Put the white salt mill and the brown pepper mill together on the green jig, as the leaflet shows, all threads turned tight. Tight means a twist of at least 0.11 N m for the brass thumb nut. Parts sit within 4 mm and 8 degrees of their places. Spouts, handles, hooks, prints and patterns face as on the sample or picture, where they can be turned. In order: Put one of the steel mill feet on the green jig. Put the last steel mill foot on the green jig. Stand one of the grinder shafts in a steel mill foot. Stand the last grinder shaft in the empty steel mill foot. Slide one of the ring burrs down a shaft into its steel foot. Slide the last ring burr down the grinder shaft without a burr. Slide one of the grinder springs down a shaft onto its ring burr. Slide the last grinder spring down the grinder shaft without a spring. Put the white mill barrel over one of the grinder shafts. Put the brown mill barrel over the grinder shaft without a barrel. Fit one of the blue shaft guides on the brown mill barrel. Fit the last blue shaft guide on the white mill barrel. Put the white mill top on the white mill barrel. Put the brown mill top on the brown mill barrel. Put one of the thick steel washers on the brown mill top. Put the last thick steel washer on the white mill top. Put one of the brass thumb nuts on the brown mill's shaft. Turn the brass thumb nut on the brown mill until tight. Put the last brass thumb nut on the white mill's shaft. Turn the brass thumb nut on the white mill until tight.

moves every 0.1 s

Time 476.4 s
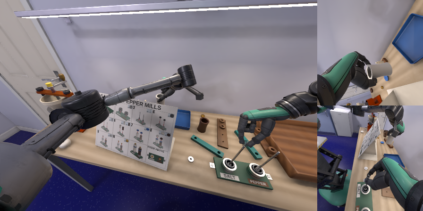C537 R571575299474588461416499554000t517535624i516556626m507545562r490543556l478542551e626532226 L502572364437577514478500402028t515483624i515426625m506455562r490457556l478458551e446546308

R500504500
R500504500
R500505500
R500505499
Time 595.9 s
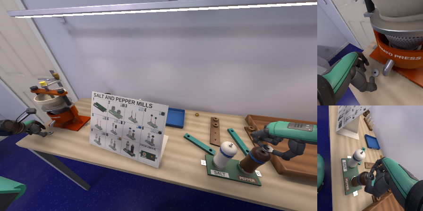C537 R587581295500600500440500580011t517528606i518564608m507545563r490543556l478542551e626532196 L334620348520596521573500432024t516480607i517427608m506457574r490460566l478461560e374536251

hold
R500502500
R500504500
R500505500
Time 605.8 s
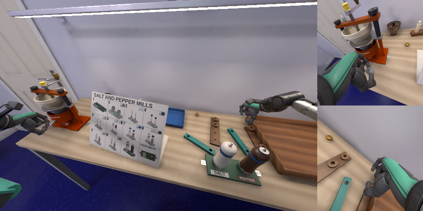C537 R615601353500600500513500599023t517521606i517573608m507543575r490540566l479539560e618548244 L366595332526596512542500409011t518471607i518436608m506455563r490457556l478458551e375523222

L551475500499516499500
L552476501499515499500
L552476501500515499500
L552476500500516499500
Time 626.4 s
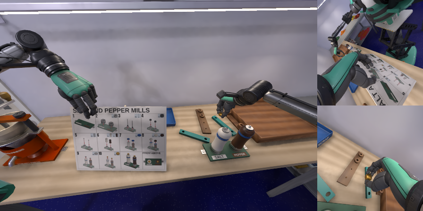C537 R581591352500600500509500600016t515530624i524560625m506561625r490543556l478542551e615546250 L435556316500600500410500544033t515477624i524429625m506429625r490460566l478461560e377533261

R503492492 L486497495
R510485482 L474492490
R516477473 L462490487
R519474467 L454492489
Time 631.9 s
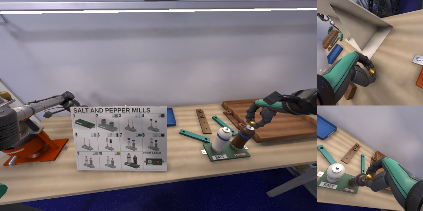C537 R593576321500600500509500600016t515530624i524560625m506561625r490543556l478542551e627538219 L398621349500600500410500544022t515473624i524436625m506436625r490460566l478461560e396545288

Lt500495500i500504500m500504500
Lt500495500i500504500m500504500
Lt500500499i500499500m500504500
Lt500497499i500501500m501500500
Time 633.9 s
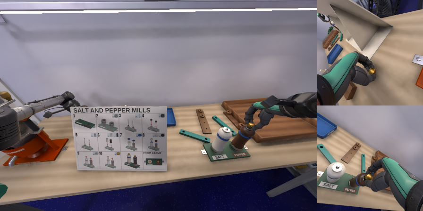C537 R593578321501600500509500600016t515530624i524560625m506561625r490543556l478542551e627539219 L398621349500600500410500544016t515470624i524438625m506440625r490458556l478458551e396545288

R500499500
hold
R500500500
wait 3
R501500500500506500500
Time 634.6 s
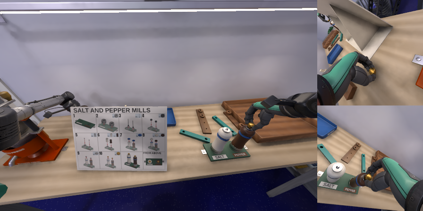C537 R593578321501600500509500600016t515530624i524560625m506561625r490543556l478542551e627538219 L398621349500600500410500544016t515470624i524438625m506440625r490458556l478458551e396545288

R502501500500513501500
R501501500500523500500
R500501500500530500500t502512497i499495499m500494498
R499501500500527500500t501504499i500498499m500498499
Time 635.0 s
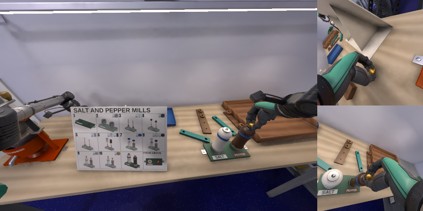C537 R594578321500600500538500592016t515530624i524560625m507561625r490543556l478542551e626540223 L398621349500600500410500544016t515470624i524438625m506440625r490458556l478458551e396546288

R500501500500517500500t500499500i500501500m500501500
R500501500500502499500t500499500m500501500 Lt501488497i499507498m500505498r500499499
R500501500500489500500t500498500i500502500m500502500 Lt501487497i499508498
R500501500499475500500t500498500i500503500m500502500 Lt501485496m500506498
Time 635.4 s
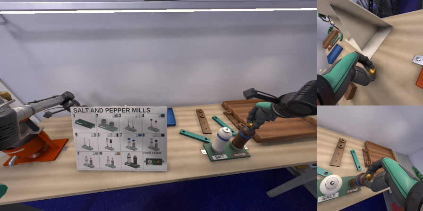C537 R593579321500600500545500589020t515528624i524562625m507563625r490543556l478542551e626540225 L398621349500600500410500544016t515470624i524438625m506440625r490457556l478458551e396545288

R501501500499464500500t500496500i500506500m500506500r500499501l500499501 Lt501489497i499507498m500504498
R501500500500456500500r500499502l500498504 L500500500
R500500500500452501500t501499500m500503500r500498506l500499503
R500499500500450501500r500499504l501499505
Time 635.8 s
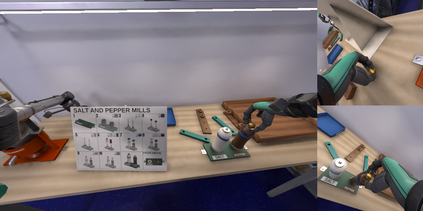C537 R593579321500600499486501599029t515524624i524567625m507568625r490542559l478540554e627539218 L398621349500600500410500544016t515470624i524438626m506440625r490457556l478458551e396546288

R501500500500449501500i500501500
R501500501500448501500r500498503l501499504e497503521
R500500501500446501500r500498503
R499499501500445500500r500499503
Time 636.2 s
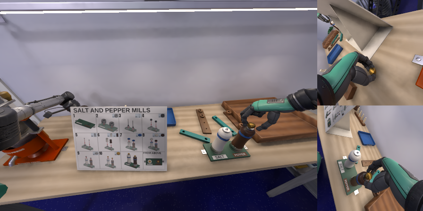C537 R594579321500600500421500562029t515525624i524568625m507568625r490539563l479539559e625541227 L398621349500600500410500544016t515470624i524438625m506440625r490457556l478458551e396545288

R499500500499444500500l500500501
R500499500499444500500r500501501
R500499500499444500500r500501501
R499499500499448500500r500501501
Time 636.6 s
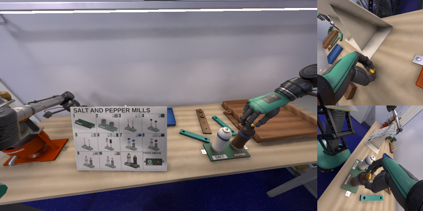C537 R594579321500600501401500485029t515525624i524568625m507568625r490540565l479539559e617543247 L398621349500600500410500544016t515470624i524438625m506440625r490457556l478458551e396545288

R499500500499454500500e477490536
R500500499499464499500r500500501e484482525
R501499499499475499500e490478514
R501499500500486499500
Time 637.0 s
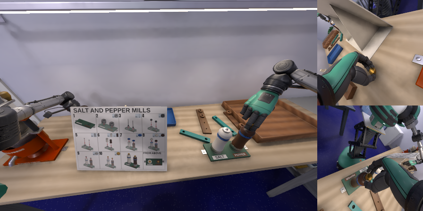C537 R593579321499600500423499436029t515525624i524568625m507568625r490540566l479539560e610537258 L398621349500600500410500544016t515470624i524438625m506440625r490457556l478458551e396545288

Lt502489497
R500500500
hold
hold
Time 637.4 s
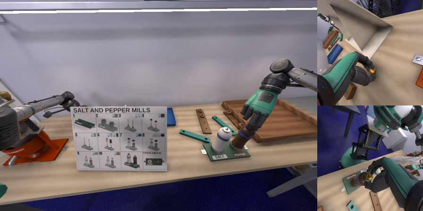C537 R593579321500600500426500432029t515525624i524568625m507568625r490540566l479539560e610536259 L398620349500600500410500544016t515470624i524438625m506440625r490457556l478458551e396545288

R499500500
R498500500t500501500
Rt500505500i500496500m500495500
hold
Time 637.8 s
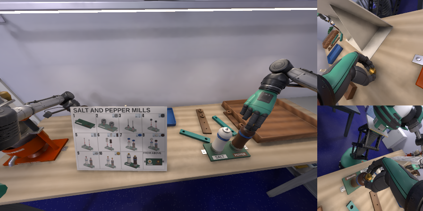C537 R593579321500600500426500432024t515528624i524566625m507566625r490540566l479539560e610536259 L398620349500600500410500544016t515470624i524438625m506440625r490457556l478458551e396545288

Rt500505500i500496500m500495500
Rt500504500i500495500m500495500
Rt500499500m500499500
Rt500501500i499500500m500499500
Rt500507498i499499499m499497498r500500499
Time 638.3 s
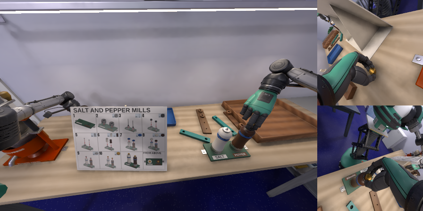C537 R593579321500600500426500432020t515528625i524563625m507563626r490540566l479539560e610536259 L398620349500600500410500544016t515470624i524438625m506440625r490457556l478458551e396545288

Rt501513497i499497499m499495498r500500497l500500498
Rt501515495i499494498m499494497l501500497
Rt501514496r500500497
Rm500493497r500500497l501501497
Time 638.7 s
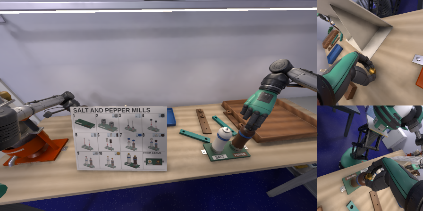C537 R593579321500600500426500432017t515531624i523563625m506562625r490540563l479539557e610536259 L398620349500600500410500544016t515470624i524438625m506440625r490457556l478458551e396545288

Rm500493498r500500497
Rr500500497l500500498
Rr500500497l500500498
hold
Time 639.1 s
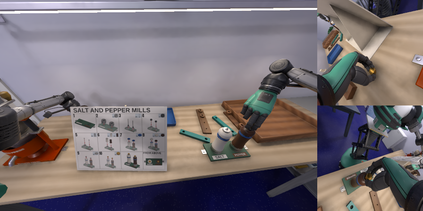C537 R593579321500600500426500432017t515531624i523563625m506562625r491540559l479540554e610536259 L398620349500600500410500544016t515470624i524438625m506440625r490457556l478458551e396545288

Rr500501498l500501498
R499499500
hold
Rr499501499l500501499
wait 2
R500500500500506500500r500501499l500501499
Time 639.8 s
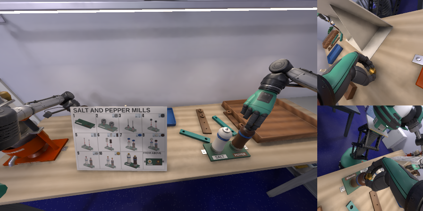C537 R593579321500600500426500433017t515531624i523563625m506562625r490542557l478541552e610536259 L398620349500600500410500544016t515470624i524438625m506440625r490457556l478458551e396545288

R500500500500515500500e507498492
R500500499500527499500
R501500499500537499500
R501500499501546500500
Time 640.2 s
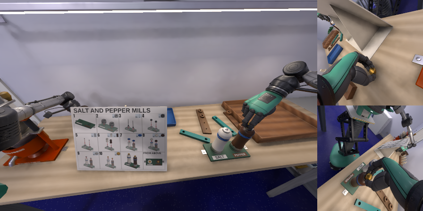C537 R593579321501600499404501471017t515531624i523563625m506562625r490542556l478542551e615537252 L398621349500600500410500544016t515470624i524438625m506440625r490457556l478458551e396546288

R501501500501552500500e525500454
R500501499501555500500 Li499508498
R500500499501555500500 Li499507498m499504499
R500500499502555500500
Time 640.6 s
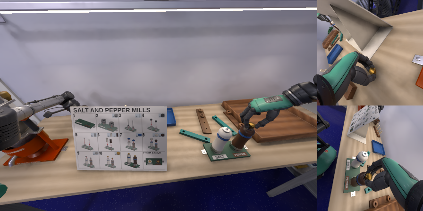C537 R593579321501600499412501548017t515531624i523563625m506562625r490542556l478542551e624536233 L398620349500600500410500544016t515470624i524438626m506440625r490457556l478458551e396545288

R500500500502555500500
R500500500501553500500
R500500500501550500500
R499500500501548499500
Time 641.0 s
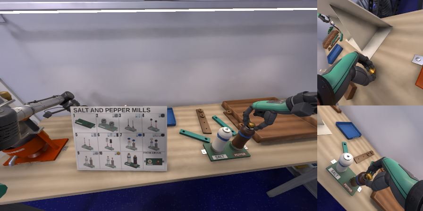C537 R593579321500600499462501592017t515531624i523563625m506562625r490542556l478542551e627535219 L398620349500600500410500544016t516470624i524438626m506440625r490457556l478458551e396545288

R499499500501548499500e500495500
R500499501501547500500
R500499501501545500500
R499499500501538500500t501507498i500497499m500496498
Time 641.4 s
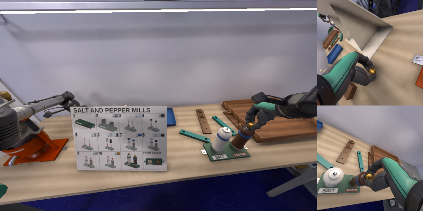C537 R593579321500600500535500594017t515531624i523563625m506562626r490542556l478542551e626534221 L398621349500600500410500544016t516470624i524438626m506440625r490457556l478458551e396545288

R499499500501528499500t500501500i500499500m500499500
R500499500500514499500t500499500i500501500m500501500
R500499500499498500500t500499500i500502500m500501500
R500499500499483500500t500499500i500503500m500502500 Li498508497
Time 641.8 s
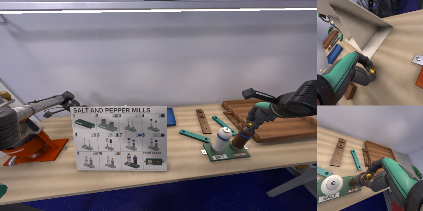C537 R593579321500600500549500587020t514529625i524564625m506564626r490542556l478542551e626534225 L398620349500600500410500544016t516470624i524438626m506440625r490457556l478458551e396545288

R501500500499470500500t500498500i500503500m500503500 Lt501489497
R501500499499461500500t500497500m500503500 Lt501490497
R501500499499455501500m500503500
R500501500499453501500i500501500r500498503l500500502
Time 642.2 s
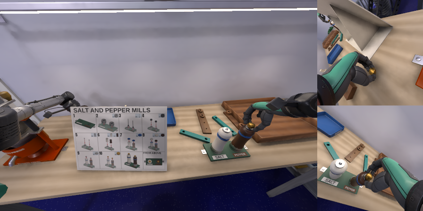C537 R593579320501600499489501599027t514526624i524567625m506567626r490542556l478542551e627535219 L398621349500600500410500544016t516470624i523438625m505441625r490457556l478458551e396545288

R501500501500452501500t501499500r500498506l501498505
R501500501500451501500i500501500m500501499r500500505l501496505e499499511
R500500500500449501500r500500503l501498505
R500500500499447501500r500500502l500500503
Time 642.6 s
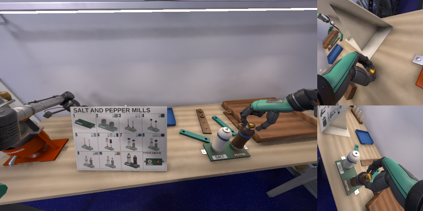C537 R593579321501600499425501567028t515525624i524568625m506568625r490541562l479539557e626535223 L398621349500600500410500544016t516470624i523438625m505441625r490457556l478458551e396545288

R500501500499445501500r500500502l500500503
R500500501499444501500r500500502
R499500500499444500500r500500502e480501551
R499499500499445500500r500500502
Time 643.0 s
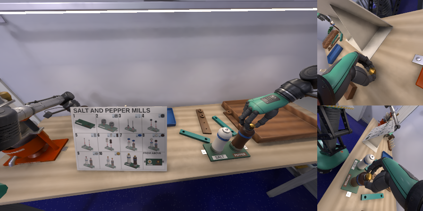C537 R593579321500600500400500491028t515525624i524568625m506568625r490541565l478539559e620537242 L398621349500600500410500544016t516470624i523438625m505441625r490457556l478458551e396546288

R500499500499449500500
R500500500499455500500t500502500i500499500m500499500e477496535
R500499500499466499500t500505500i500496500m500496500 Lt500489497
R500499499499478499500t500505500 Lt500488497
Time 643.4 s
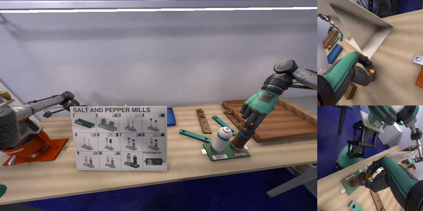C537 R593578321499600500422500438023t515528624i524566625m506566625r490541566l479539559e611535257 L398620349500600500410500544016t515470624i523438625m505441625r490457556l478458551e396545288

R500499499499493499500t500505500i500496500m500496500 Lt500487497i499508497m500504498
R500500499500508499500t500505500i500496500m500496500 Lt501489498i499508498
R501500500500523499500t500499500i500495500m500496500 Lt501490498i499507498
R501500500500534499500t500502499i500499500m501500500
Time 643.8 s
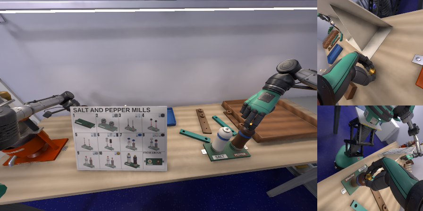C537 R593578321501600500412500453019t514529625i524562626m506563625r490541566l479539559e612536256 L398620349500600500410500544016t515470625i523438625m506441625r490457556l478458551e396545288

R501501500501544500500t502508498i499498499m500499499r500500499l500500499e523501464 Lm500503499
R500501499501552500500t503514496i499497498m500497498r500500497l501500497
R500500499501555500500t503515496i499495498m499495498
R500500499501556500500t502513496i499494498m500494498r500500497l501501497
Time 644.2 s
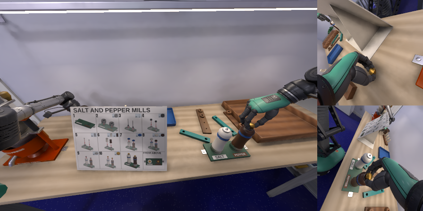C537 R593579321501600499403501526016t515532624i524563625m506563625r490541563l479539557e622537239 L398620349500600500410500544016t515470625i523438625m506440625r490457556l478458551e396545288

R500500500502556500500r500500497l501501497
R500500500502555499500e510494457
R500500499501553500500r500500497l500500498
R499500500502550500500
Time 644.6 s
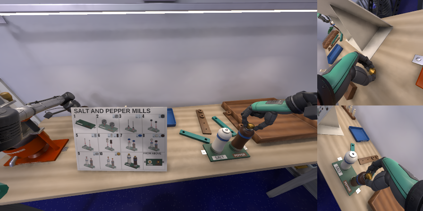C537 R593580321500600499451501587016t514532624i524563625m506563625r490541559l479540554e627536222 L398621349500600500410500544016t515470625i523438625m506440625r490457556l478458551e396546289

R499499500502548500500t503512497r500501497l500500498
R499499500501548500500 Lt501488496i499508497m500504498
R499499501501548500500 Lt501489497
R499499501501546499500r499501499l500501499e499497516 Li499507498
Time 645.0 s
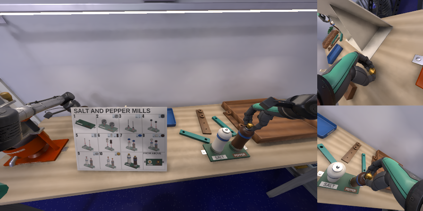C537 R593580321500600500518500598016t515532624i524563625m506563625r490541557l479540552e627535219 L398621349500600500410500544016t515470624i524439625m506441625r490457556l478458551e396546288

R500499501500540499500t502508498i499496499m500496499
R500498501500529499500t500502500i500499500m500499500r500499500l500500501
R500498500500517500500t500499500i500501500m500501500r501499501l500499501
R500499500500501500500t500499500i500501500m500501500
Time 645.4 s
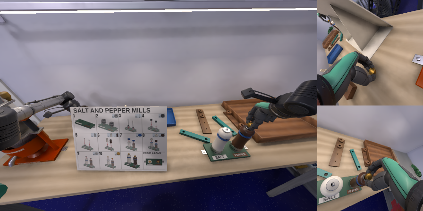C537 R593579321500600500551500586019t514530625i524564625m507564626r491541558l478540552e626534226 L398621349500600500410500544016t515470624i524438625m506441625r490457556l478458551e396545288

R500499500499486500500t501498500i500502500m500502500
R500500499499472500500t501498500i500503500m500503500
R500500499499463500500t500497500i500504500m500504500
R501501499499456500500i500501500m500502500
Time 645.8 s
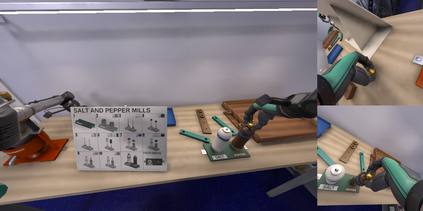C537 R593579321501600499510501600026t515528625i524568625m507568626r491541558l478540553e627534220 L398621349500600500410500544016t515470624i524438625m506441625r490457556l478458551e396546288

R501501500500453501500t500497500r500500502l501500502
R501500500500452501500i499500500r499500503l500500502
R501500500499452501500r499499503l500500504
R500500500499450501500e497501522
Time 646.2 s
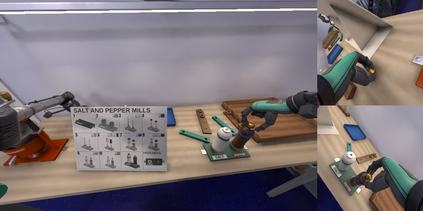C537 R593579321501600499443501582028t515525625i524568625m507568626r490540561l478540556e627535220 L398621349500600500410500544016t515470624i524438625m506441625r490457556l478458551e396546288

R500501500499447501500r500500502l500500503
R500500501500445501500r500500502
R499500501499444501500r500500502l500500502e486502548
R499500500499444501500r500500502
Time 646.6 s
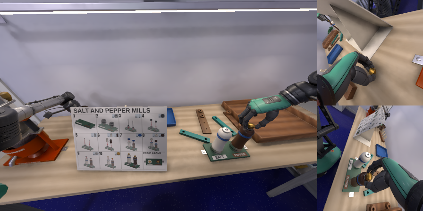C537 R593579321500600500401500516028t515525625i523568625m507568626r490540563l478540558e623536236 L398621349500600500410500544016t515470624i524438625m506441625r490457556l478458551e396545288

R500499500499444500500r500500502
R500499500499448500500r500500502l501500501 Lt502489497i499508497
R500499500499454500500t500502500m500499500r500500502e476495538 Lt502490498
R500499500499464499500t500506500i500495500m500494500
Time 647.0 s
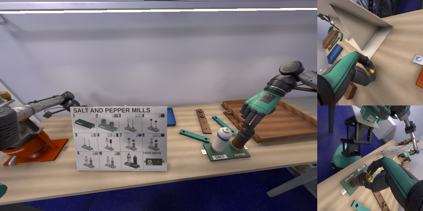C537 R593579321499600500415499447027t515526625i523568625m507567626r490540566l479540559e613536254 L398620349500600500410500544016t515470625i524439625m506441625r490457556l478458551e396545288

R500499500499475499500 Li499507498
R500500499499486499500t500506500i500495500m500494500 Lt501488497
Rt500501500i500495500m500499500
R500500500500499499500t500503499i500499500m500498499 Lt501490497
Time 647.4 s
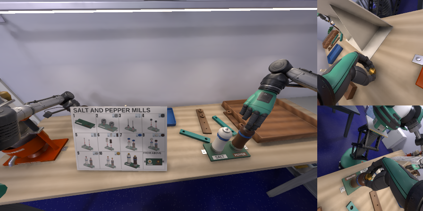C537 R593579321500600499426499433019t515529625i524563626m507563626r490540566l479540559e610535259 L398620349500600500410500544016t515470625i524438625m506441625r490457556l478458551e396545288

R500500500t500508498i500498499m500496498r500500499l500500499
Rt501513496i499496498m499494497r500500497l500500497
R501500500500504500500t501511497m499495498
R500500500500511500500t501511497r500500497
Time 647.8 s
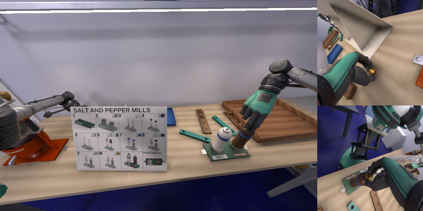C537 R593579321500600499423500436017t515531624i523563625m506562625r490540563l479540557e610535259 L398620349500600500410500544016t515470624i524439625m506441625r490457556l478458551e396545288

R500500499501521500500r500500497l501501498
R500500499501532500500l501501498
R501500499501542500500m500494498r500500497l501501498e523500465
R500500500501550500500t501512497i499495499r500500497l500500498 Lt502489498
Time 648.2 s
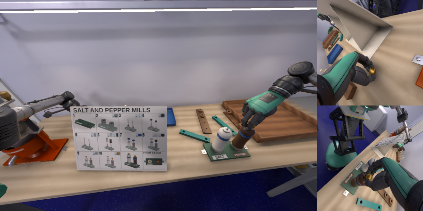C537 R593579321501600500402501482017t515531625i523562625m506562625r490540560l479541554e616536249 L398620349500600500410500544016t515470624i524439625m506441625r490457556l478458551e396545288

R500501500501555500500t501514496m500493497l500500498 Li498508498
R500501500501556500500i499494499r500501497l500500498 Li498507498
R500500499501555500500l500501498e515496452
R500500499501555500500m500493498
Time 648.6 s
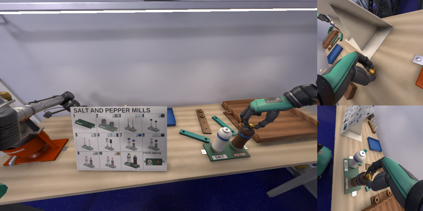C537 R593579321500600499419501559017t515531625i523562626m506562625r490541557l479541552e625536230 L398621349500600500410500544016t515470625i523438625m506441625r490457556l478458551e396546288

R500500500502554499500r499501499l500501499
R500500500502551499500
R499500500501549500500 Lt502487496i499509497
R499500500501548500500r500502499 Lt503485495m500505498
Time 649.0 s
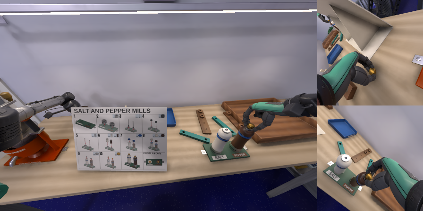C537 R593580321500600499472501596017t514531624i523562626m506562626r490541556l478542551e627535218 L398621349500600500410500544016t515470625i523438625m506441625r490457556l478458551e396546289

R499500501501548500500 Lt503484495i499510496
R500499501501546500500e499497514
R500499501501541499500t501511497i500496498m500494498 Lt502485496
R500499501500531499500t501504499i500499499m500498499
